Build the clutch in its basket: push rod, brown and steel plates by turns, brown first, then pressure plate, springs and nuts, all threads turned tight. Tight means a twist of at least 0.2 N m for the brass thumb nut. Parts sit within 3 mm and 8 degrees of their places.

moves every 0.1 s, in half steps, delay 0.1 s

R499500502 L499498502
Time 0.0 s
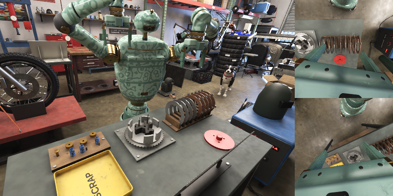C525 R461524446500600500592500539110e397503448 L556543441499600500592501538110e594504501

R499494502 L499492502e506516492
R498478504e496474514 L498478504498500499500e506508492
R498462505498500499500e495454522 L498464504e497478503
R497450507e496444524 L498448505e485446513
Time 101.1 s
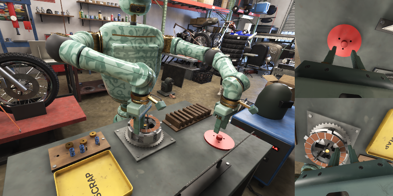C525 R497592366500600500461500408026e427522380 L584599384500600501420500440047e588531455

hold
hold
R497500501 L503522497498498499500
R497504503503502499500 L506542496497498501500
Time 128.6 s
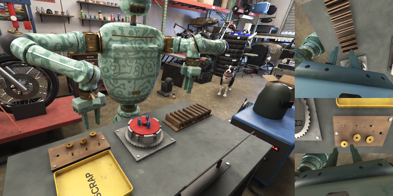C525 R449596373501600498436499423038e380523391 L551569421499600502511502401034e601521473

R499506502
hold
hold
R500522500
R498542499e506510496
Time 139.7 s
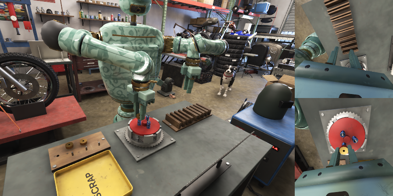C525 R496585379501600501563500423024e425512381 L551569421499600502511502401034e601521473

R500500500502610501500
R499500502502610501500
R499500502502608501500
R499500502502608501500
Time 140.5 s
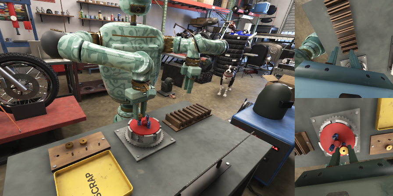C525 R496585379501600499413501451024e423520380 L551569421499600502511502401034e601521473

R499500502503610499500
R499500502502608501500
R499500502502608501500
R499500502502610501500
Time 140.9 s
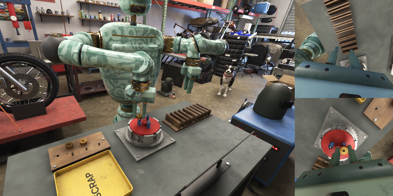C525 R496585379501600500402501521024e423523380 L551569421499600502511502401034e601521473

R499500502502610501500
R499500502502608501500
R499500502502608501500
R499500502502610501500
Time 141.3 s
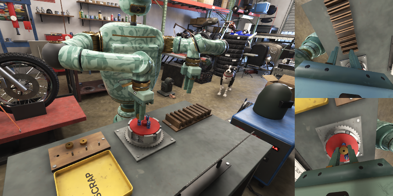C525 R496585379501600500449501586024e422528380 L551569421499600502511502401034e601521473

R500500500502602501500
R500500500502564501500
hold
hold
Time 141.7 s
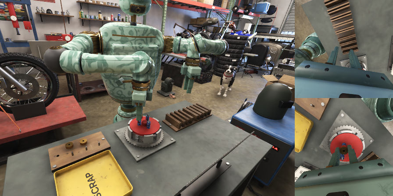C525 R496585379501600500506500600024e423532380 L551569421499600502511502401034e601521473

hold
R502500501503454499510
R502502501503408499507
R502500501501392498500
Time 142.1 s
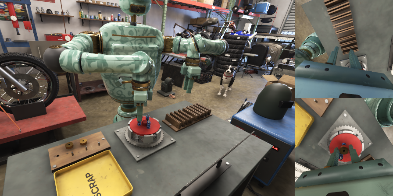C525 R496585379501600501483500598034e423532380 L551569421499600502511502401034e601521473

R499498502499392497500
R499498502499390497500
R499500502500390500500
R499500502500392500500
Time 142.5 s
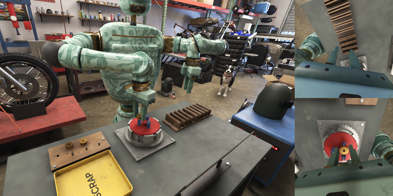C525 R496586379501600501416501554031e423527380 L551569421499600502511502401034e601521473

R500498500499392497500
R499498502499390497500
R499498502498390499500
R500498500498392499500
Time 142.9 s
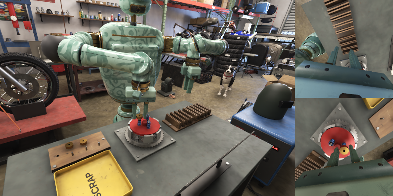C525 R496586379501600501403501475031e423522380 L551569421499600502511502401034e601521473

R500498500499392497500
R500498500499390497500
R497500501498392499500
R499500502498392499500
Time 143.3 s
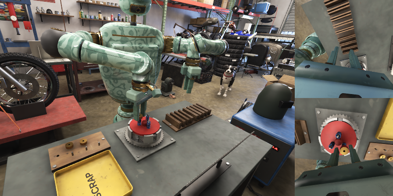C525 R496586379502600501452501412031e424518380 L551569421499600502511502401034e601521473

R499498502500392500500
R500498500500390500500
R500498500499390497500
R499500502499392497500
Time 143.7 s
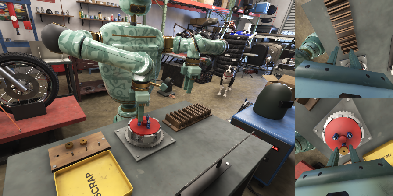C525 R496586379501600501532501405031e425514381 L551569421499600502511502401034e601521473

R499500502498392499500
R499498502500392500500
R500498500500390500500
R500498500499390497500
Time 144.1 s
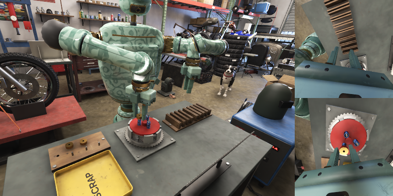C525 R496586379501600501591499458031e425512381 L551569421499600502511502401034e601521473

R500500500499390497500
R499500502500392500500
R499498502498392499500
R500498500499392497500
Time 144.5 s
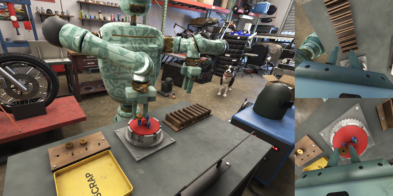C525 R496586379501600501592499538031e426509381 L551569421499600502511502401034e601521473

R500500500500398500500
R499498502500436500500
R499498502500486500469
R500500500500542500500
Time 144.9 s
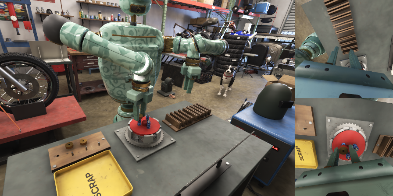C525 R496586379501600501556498583031e427508382 L551569421499600502511502401034e601521473

R501500503500586500500
R499500502502606501500
R501500503502610501500
R501500503501610503500
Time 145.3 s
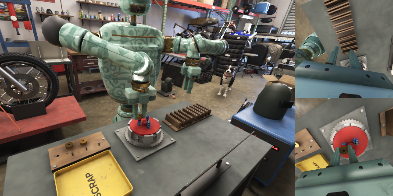C525 R496586379502600501594498534024e426509381 L551569421499600502511502401034e601521473

R501500503502610501500
R501500503502610501500
R501500503502608501500
R501500503502608501500
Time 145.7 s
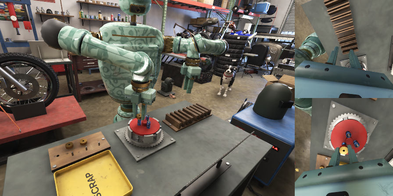C525 R496586379502600500589499454024e425511381 L551569421499600502511502401034e601521473

R503500503504610502500
R503500503504610502500
R503500503502610501500
R503500503502608501500
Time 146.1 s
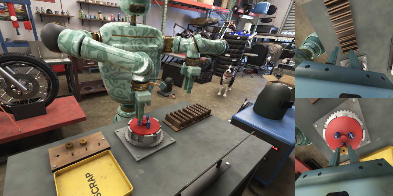C525 R496586379501600500527500404024e424514381 L550569421499600502511502401034e601521473

R504500502502610501500
R504500502502610501500
R504500502502608501500
R504500502502610501500
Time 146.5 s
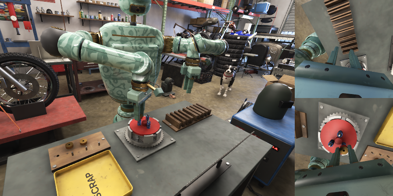C525 R496586379501600500448501415024e424517380 L550569421499600502511502401034e601521473

R502500501503610499500
R502500501503610499500
R502500501502608501500
R502500501502610501500
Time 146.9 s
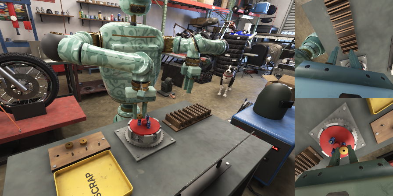C525 R496586379501600500402501481024e423521380 L551569421499600502512502401034e601521473

R502500501502608501500
R502500501502608501500
R502500501502610501500
R500500500502610501500
